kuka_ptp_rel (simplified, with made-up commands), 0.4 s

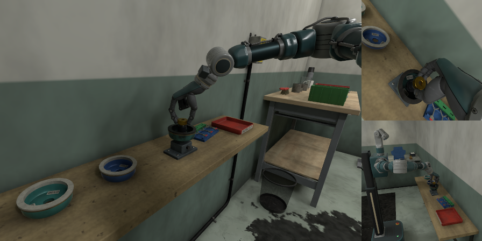R joints 118 60 -125 111 77 -44 36, 566 -203 970, -2 -2 -100, 94 35 -2, 28, tips 15 25 124, 23 69 125, 6 67 124, -10 42 56, -22 41 51. Torso joints 673. Base. Camera 166 260 1165, 63 -71 -31, -74 -67 5

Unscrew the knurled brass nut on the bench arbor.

PTP_REL {A1 -13.64, A2 1.75, A3 16.77, A4 -10.51, A5 28.84, A6 -5.63, A7 -54.28}
GRIP(11.3)
SET_thumb({thumb_x 1.4, thumb_y 14.8, thumb_z -6.3})
SET_index({index_x -0.7, index_y -8.3, index_z -3.0})
SET_middle({middle_x -1.0, middle_y -7.5, middle_z -3.1})
SET_torso({t1 -1.1})
